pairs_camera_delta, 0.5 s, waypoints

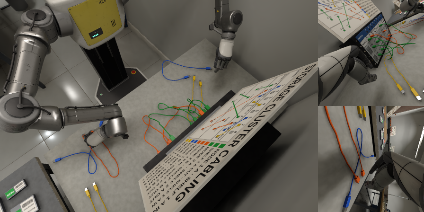R -353 152 880, -54 -15 83, -64 72 -28, 14, tips 15 29 134, 16 72 136, 7 47 80, -11 43 71. L 305 -205 889, -7 59 81, 11 -80 59, 11, tips 15 -31 134, 16 -70 135, 7 -47 80, -11 -43 71. Base. Camera 941, -1 -38 -93

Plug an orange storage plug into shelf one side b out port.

R: position x=-22 y=+6 z=+63 rotation rx=-0.3 ry=+0.7 rz=+1.9 grip=+1 thumb thumb_x=+0 thumb_y=-1 thumb_z=+0 index index_x=+0 index_y=+0 index_z=+0 middle middle_x=+0 middle_y=+0 middle_z=+0 ring ring_x=+0 ring_y=+0 ring_z=-1 | L: position x=+0 y=+0 z=+0 grip=+1 thumb thumb_x=+0 thumb_y=+0 thumb_z=+0 index index_x=+0 index_y=+0 index_z=+1 middle middle_x=+0 middle_y=+0 middle_z=-1 ring ring_x=+0 ring_y=+0 ring_z=-1 | base forward=+0 left=+0 turn_left=+0.0
